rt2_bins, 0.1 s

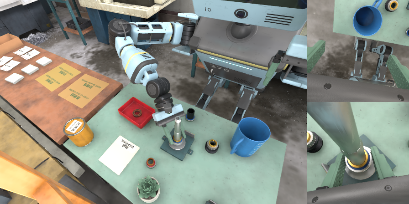R 547 -40 57, 36 63 -69, 88 -47 3, 45. L 382 199 306, 0 0 -100, 0 -100 0, 110. Base. Camera 823 114 625, -49 -45 -74, -59 80 -9

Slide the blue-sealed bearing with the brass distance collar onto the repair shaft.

0 128 128 128 128 128 128 173 128 128 128 128 128 128 0 128 128 128
